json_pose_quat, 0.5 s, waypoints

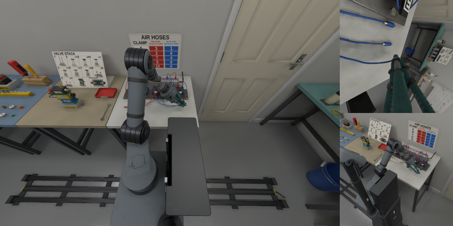R -153 -487 915, -65 -5 -76, -38 -84 39, 15. Base. Head -89 52. Camera -59 94 1549, 1 -62 -79, -100 -1 0
{"arm": {"position": [-0.153, -0.487, 0.915], "rotation": [0.123, 0.901, -0.257, -0.327], "gripper": 0.015}, "base": [0.000, 0.000, 0.000], "head": [-1.560, 0.908]}

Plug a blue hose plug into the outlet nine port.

{"arm": {"position": [-0.138, -0.547, 0.974], "rotation": [0.163, 0.857, -0.468, -0.142], "gripper": 0.000}, "head": [-1.559, 0.908]}
